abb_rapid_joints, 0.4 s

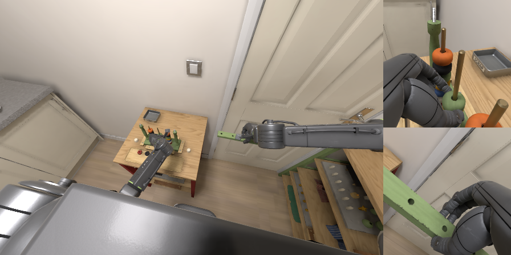R joints 103 46 -128 129 37 -65 103, 459 -154 1097, 0 0 -100, 100 -2 0, 23, tips 12 21 104, 20 57 105, 5 57 105, -8 36 47, -18 35 43. L joints -3 13 -15 93 -41 -66 133, 496 298 914, 68 0 -73, 0 -100 0, 15, tips 13 -20 104, 12 -58 105, 5 -38 53, -9 -36 47, -18 -35 42. Torso joints 921. Base. Head 12 54. Camera 125 15 1581, 57 12 -81, 21 -98 0
T_ROB_R: MoveAbsJ [102.8,45.8,-127.8,128.8,36.9,-64.5,103.1], vmax, fine, tool0;
T_ROB_R: g_MoveTo 23.3;
T_ROB_R: Set_thumb [12.5,21.4,104.0];
T_ROB_R: Set_index [20.0,57.1,104.9];
T_ROB_R: Set_middle [5.3,57.5,105.1];
T_ROB_R: Set_ring [-8.2,36.3,46.8];
T_ROB_R: Set_little [-18.2,35.0,42.5];
T_ROB_L: MoveAbsJ [-2.8,12.6,-14.6,92.9,-40.6,-66.2,133.2], vmax, fine, tool0;
T_ROB_L: g_MoveTo 15.3;
T_ROB_L: Set_thumb [12.8,-19.7,104.4];
T_ROB_L: Set_index [12.3,-57.6,105.3];
T_ROB_L: Set_middle [5.3,-37.5,53.0];
T_ROB_L: Set_ring [-8.8,-35.8,47.2];
T_ROB_L: Set_little [-18.3,-34.9,42.4];
Set_torso [920.8];
Set_base [0.0,0.0,0.0];
Set_head [12.0,54.1];

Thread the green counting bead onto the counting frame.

T_ROB_R: g_MoveTo 8.4;
T_ROB_R: Set_thumb [14.4,36.5,100.0];
T_ROB_R: Set_index [18.4,49.2,102.9];
T_ROB_R: Set_middle [5.3,50.5,102.7];
T_ROB_R: Set_ring [-8.3,36.5,46.6];
T_ROB_R: Set_little [-17.9,35.0,42.6];
T_ROB_L: g_MoveTo 22.4;
T_ROB_L: Set_thumb [12.7,-15.1,104.5];
T_ROB_L: Set_index [12.2,-61.9,105.4];
T_ROB_L: Set_middle [5.3,-37.6,53.0];
T_ROB_L: Set_ring [-9.0,-36.0,47.1];
T_ROB_L: Set_little [-18.0,-34.9,42.3];
Set_base [0.0,-0.1,0.0];
